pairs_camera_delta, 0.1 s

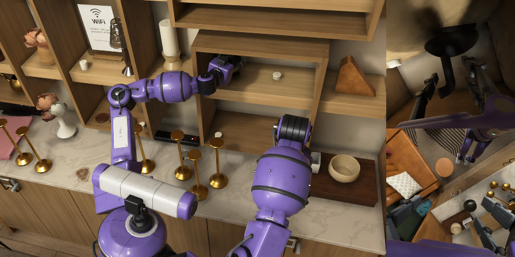R 260 177 1022, 8 70 71, -49 -60 64, 128. L 179 -303 1535, 52 -54 67, -85 -44 30, 65. Camera 2422, -8 -70 -71

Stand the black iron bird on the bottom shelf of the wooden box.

R: position x=+0 y=+0 z=+0 | L: position x=+0 y=+0 z=-1 rotation rx=+0.1 ry=+0.1 rz=-0.1
